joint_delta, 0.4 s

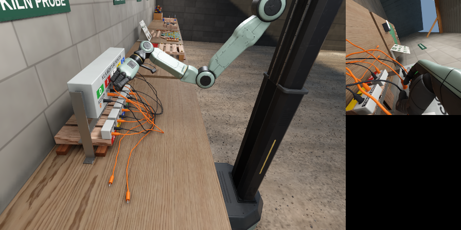R joints 5 27 90 54 -82 -93, 734 125 229, 58 23 -78, 0 96 28, 8, tips 22 37 128, 23 77 130, 8 52 89, -13 48 79. Torso joints 749. Base. Camera 491 939 622, -3 -85 -53, -100 0 6

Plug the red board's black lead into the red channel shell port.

R462465574452533663492t500499500i500499501m500499500r500500501 B500500500
